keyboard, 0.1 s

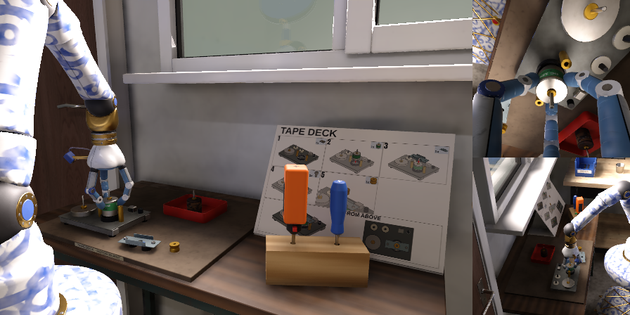R -328 292 867, 0 100 1, 48 -1 88, 36, tips 0 -26 146, 23 13 146, -22 13 146. Base. Camera 377, 0 20 98, 100 1 0

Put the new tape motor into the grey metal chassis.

> f4 x15
